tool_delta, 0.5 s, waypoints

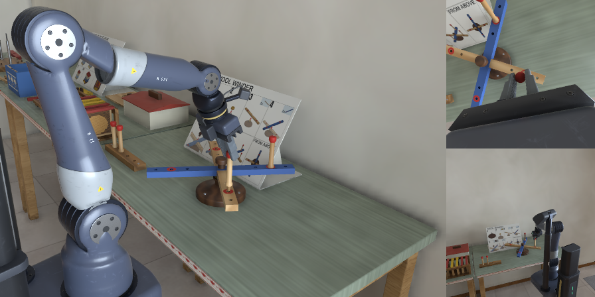R 29 428 1011, 32 91 27, 64 0 -77, 20. Base. Camera 625, 1 38 92, 100 -3 0

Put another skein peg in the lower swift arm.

R491499517500500500489 B500500500
